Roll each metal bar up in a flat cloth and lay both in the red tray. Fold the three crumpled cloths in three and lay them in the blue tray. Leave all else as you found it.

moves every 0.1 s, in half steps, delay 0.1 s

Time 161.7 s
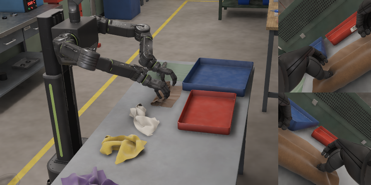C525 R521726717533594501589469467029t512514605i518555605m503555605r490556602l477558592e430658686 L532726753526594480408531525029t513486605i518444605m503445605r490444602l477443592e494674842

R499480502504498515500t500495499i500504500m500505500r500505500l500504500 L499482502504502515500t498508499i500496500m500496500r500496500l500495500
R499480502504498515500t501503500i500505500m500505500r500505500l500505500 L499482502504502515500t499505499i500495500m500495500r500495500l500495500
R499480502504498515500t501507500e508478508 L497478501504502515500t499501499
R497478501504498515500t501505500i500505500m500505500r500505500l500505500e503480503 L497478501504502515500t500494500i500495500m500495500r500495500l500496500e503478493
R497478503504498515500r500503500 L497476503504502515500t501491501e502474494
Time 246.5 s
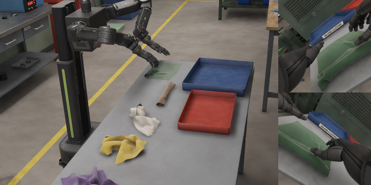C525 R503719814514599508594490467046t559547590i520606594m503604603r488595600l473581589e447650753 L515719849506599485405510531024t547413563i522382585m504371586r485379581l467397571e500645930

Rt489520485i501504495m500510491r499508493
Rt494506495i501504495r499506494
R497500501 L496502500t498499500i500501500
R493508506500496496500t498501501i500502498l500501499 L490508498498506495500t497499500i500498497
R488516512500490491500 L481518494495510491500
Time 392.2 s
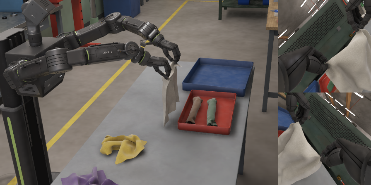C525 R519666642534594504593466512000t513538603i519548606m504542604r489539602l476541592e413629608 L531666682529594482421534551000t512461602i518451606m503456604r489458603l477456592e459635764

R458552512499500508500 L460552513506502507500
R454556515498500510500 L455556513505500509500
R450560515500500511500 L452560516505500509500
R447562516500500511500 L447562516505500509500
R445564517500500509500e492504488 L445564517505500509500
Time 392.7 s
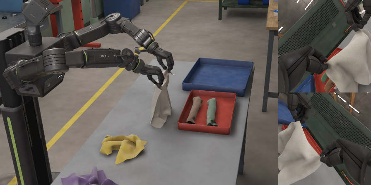C525 R510677645528596503595472512000t513538603i519548606m504542604r489539602l476541592e411629605 L523677684524596484419528552000t512461602i518451606m503456604r489458603l477456592e458638770

R444566519499500508500 L443564517506500507500
R441566520499500508500 L442564518506500507500e497518523
R442564518498500510500 L442564518506500507500e497514518
R442562518500500511500 L442564518505500509500
R442562518500498511500 L443562517505500509500
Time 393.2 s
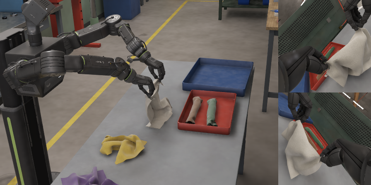C525 R499691649522597502597478512000t513538603i519548606m504542604r489539602l476541592e408630602 L512691688519597488418522553000t512461602i518451606m503456604r489458603l477456592e457641775

R442560518498498510500 L445560517505500509500
R445556517499500508500 L445556516505500509500
R445554516499500508500 L445554516505500509500
R446554518500500509500e504518495 L445552516505500509500
R446552518500500511500 L447552516506500507500
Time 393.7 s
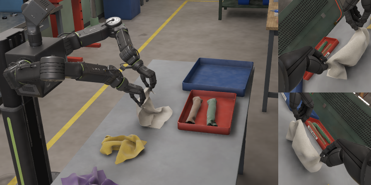C525 R488703652516599502598484512000t513538603i519548606m504542604r489539602l476541592e408634599 L501703692513599491417516553000t512461602i518451606m503456604r489458603l477456592e456646779

R446552518500500511500 L446552518506502507500
R447552516498500510500 L446552518506502507500
R447550516499500508500 L445550517505500509500e499516508
R445550517499500508500 L445548516505500509500e499514506
R445548517500500509500 L445548517505500509500e499516508
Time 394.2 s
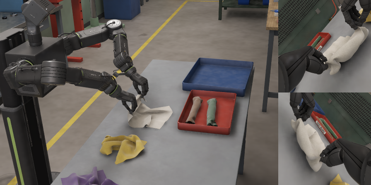C525 R477714656510600501599490512000t512538603i519548606m504542604r489539602l476541592e409638598 L490714695508600495416510554000t512461602i518451606m503456604r489458603l477456592e455650782

R447546516500500509500 L447546516505500509500e499518506
R462532512499500506500 L460532511
hold
hold
R496500500
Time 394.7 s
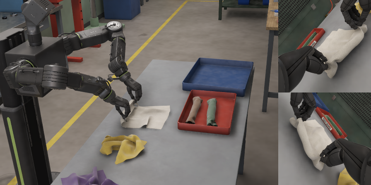C525 R469721658505600501599495512000t512538603i519548606m504542604r489539602l476541592e410642597 L482721698504600497416505554000t512461602i518451606m503456604r489458603l477456592e455653783

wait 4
R499500497
hold
hold
hold
R480514506499500502500 L482514507502500501500
R462528512499500506500 L464530513503500503500
R449540517499500508500 L450542515504500506500
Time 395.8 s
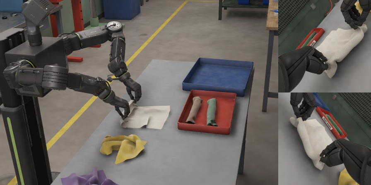C525 R468722659504600500599496512000t512538603i519548606m504542604r489539602l476541592e410643597 L480722698504600498416504554000t512461602i518451606m503456604r489458603l477456592e455653784

R447542516499500508500e509522504 L447542516506500507500
R460530511 L460530511504500506500
hold
hold
hold
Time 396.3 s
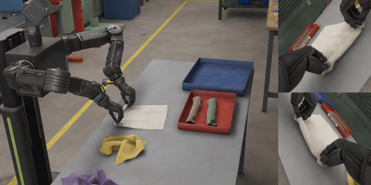C525 R460728661500600500599500512000t512538603i519548606m504542603r489539602l476541592e411647597 L473729701500600500416500554000t512461602i518451606m503456604r489458603l477456592e455657784

hold
R492492503 L492490503
R488484503t502508497i498490496m500501500r500502500l500502500 L487482505t502494498i499509497m501500500r500499500l500499500
R482476505t501500500i499495498m500504501r500506500l500505500 L482476505t502502501i499505499m500498501r500496500l500496500
R482476505t501494502i499499499m499506502r500509500l500508500 L483476504t501509502i499501499m500496501r500493500l500495500
R485478504t501492502i499500499m500506502 L486478503t501510502m500496501l500495500
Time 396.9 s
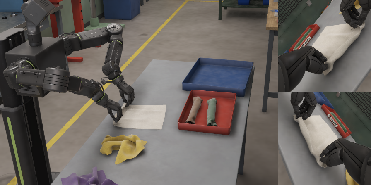C525 R458726662500600500599500512000t512537603i518548606m504544604r489542602l476544592e410645597 L471726701500600500416500554000t512462603i518451606m503455604r489456602l477454592e454657786

R488482503t501491502r500505500l500505500 L488482503t501510502i500500499m500496501l500496500e497488501
R491484500t500493500i500504499m500504500r500505500l500505500 L490486502i500497500m500495501r500496500l500495500e498488504
R493488501t500498500i500502500m500502500r500502500l501503500 L493488501e499488502
R493490501t500496500i500505500m500504500r500505500l501505500 L493488501t500503500i500496500m500496500r500495500l500495500
R495490502t500498500i500503500r500503500l500503500 L495490502t500502500m500498500r500498500l500498500
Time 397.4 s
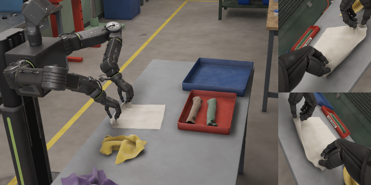C525 R456723662500600500599500512010t513528605i518550605m504550605r489551602l477552592e409643597 L469723702500600500416500554011t513473605i517449605m503449605r489449602l477447592e454654787

R495490502t500495500i500505500m500505500r500505500l500505500 L496490500t500504500i500495500m500496500r500495500l500496500
R496490500t500498500i500502500m500502500r500502500l500502500 L496492500t500502500i500498500m500498500r500498500l500498500
Rt500495500i500505501m500505500r500505500l500505500 L496492500t500505500i500495500m500495500r500495500l500495500
R496494500t500498500i500502500m500502500r500502500l500502500 Lt500502500i500499500m500498500r500498500l500498500
Rt500494500i500506500m500506500r500506500l500506500 L497494501t500506500i500495500m500494500r500495500l500494500
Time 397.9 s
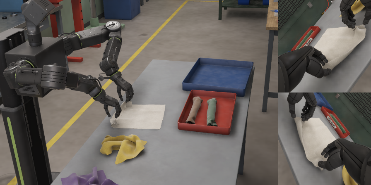C525 R456721662500600500599500512020t513523605i517556606m504556605r489556602l477558592e409642596 L468721702500600500416500554021t513477605i518444605m503444605r489443602l476442592e453653787

R497496501 Lm500496500
hold
R498498499i500501500
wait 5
L496500498
hold
hold
